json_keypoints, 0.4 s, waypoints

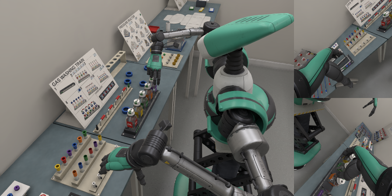R 379 -230 201, 3 0 -100, -5 100 0, 50, tips 15 15 124, 23 79 126, 6 80 126, -10 40 66, -21 39 59. L 378 433 298, -1 0 -100, -94 34 1, 96, tips 15 12 123, 21 -106 124, 4 -106 125, -13 -107 122, -28 -104 102. Base. Camera 231 828 908, 15 -77 -62, -98 -18 -2
{"right": {"points": [376.0, -229.8, 321.1, 381.0, -264.4, 201.1, 377.2, -194.7, 201.1], "thumb": [15.1, 14.6, 124.4], "index": [23.4, 79.1, 125.6], "middle": [5.9, 79.7, 125.7], "ring": [-9.9, 40.0, 65.9], "little": [-21.0, 39.2, 59.5]}, "left": {"points": [378.9, 433.3, 418.0, 323.2, 452.5, 298.4, 432.4, 413.2, 297.6], "thumb": [15.1, 12.0, 123.1], "index": [21.1, -105.7, 124.2], "middle": [4.0, -106.3, 125.3], "ring": [-12.5, -106.8, 121.6], "little": [-28.1, -104.4, 102.2]}, "base": [0.0, 0.0, 0.000]}

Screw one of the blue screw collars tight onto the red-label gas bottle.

{"right": {"points": [439.2, -308.3, 295.4, 425.7, -347.9, 175.3, 456.8, -270.1, 175.4], "thumb": [15.2, 7.2, 124.3], "index": [24.1, 85.9, 125.5], "middle": [5.9, 86.3, 125.6], "ring": [-10.0, 40.0, 65.2], "little": [-21.1, 39.2, 58.9]}, "left": {"points": [378.6, 433.1, 418.1, 323.0, 452.3, 298.5, 432.1, 413.0, 297.7]}, "base": [0.0, 0.1, 0.000]}
